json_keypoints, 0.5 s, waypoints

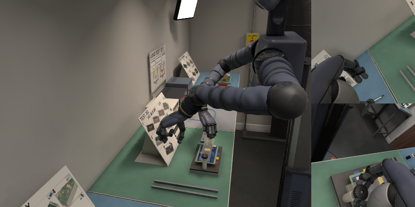R 316 -106 104, 0 -1 -100, -64 77 0, 23, tips 15 28 124, 25 65 126, 6 67 125, -10 42 56, -22 42 51. L 409 359 312, 0 0 -100, -100 0 0, 40, tips 15 -19 124, 24 -74 125, 6 -75 125, -10 -40 66, -21 -39 60. Base. Camera 170 1248 822, 30 -88 -36, -95 -30 -5
{"right": {"points": [316.2, -105.2, 223.9, 329.9, -122.7, 104.0, 302.1, -89.5, 103.8], "thumb": [14.5, 27.6, 124.2], "index": [25.0, 64.9, 125.6], "middle": [5.8, 67.0, 125.4], "ring": [-10.1, 41.7, 56.4], "little": [-21.9, 41.7, 50.9]}, "left": {"points": [409.1, 358.8, 431.9, 379.1, 358.7, 311.9, 439.2, 358.5, 312.0], "thumb": [15.2, -19.4, 124.2], "index": [23.7, -74.4, 125.3], "middle": [5.8, -74.6, 125.0], "ring": [-10.1, -40.1, 65.8], "little": [-21.2, -39.2, 59.8]}, "base": [0.0, 0.0, 0.000]}

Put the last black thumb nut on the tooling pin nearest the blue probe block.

{"right": {"points": [314.1, -104.6, 223.9, 310.4, -118.5, 103.9, 317.6, -91.0, 103.9], "thumb": [16.4, 41.4, 120.5], "index": [23.2, 56.4, 123.1], "middle": [6.0, 60.4, 122.8], "ring": [-10.6, 42.2, 56.0], "little": [-21.7, 42.0, 50.5]}, "left": {"points": [408.9, 358.9, 432.0, 378.9, 358.9, 312.0, 439.2, 358.7, 312.1], "thumb": [15.0, -19.5, 124.2], "index": [23.6, -74.7, 125.3], "middle": [6.1, -74.8, 124.8], "ring": [-10.2, -40.2, 65.7], "little": [-20.8, -39.2, 59.8]}, "base": [-0.2, 0.0, 0.000]}
